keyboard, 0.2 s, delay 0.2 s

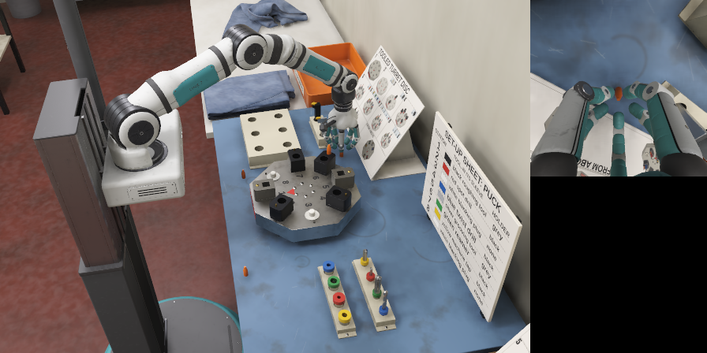R 191 1140 1523, 0 100 0, 17 0 99, 32, tips 0 -24 147, 23 -7 147, 14 19 147, -14 20 147, -23 -7 146. Base. Camera 1192, -4 64 77, 100 6 0

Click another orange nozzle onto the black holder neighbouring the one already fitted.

> f10 s1 x17 thumb 0 3 0 index -3 1 0 middle -2 -3 0 ring 2 -2 0 little 2 1 0
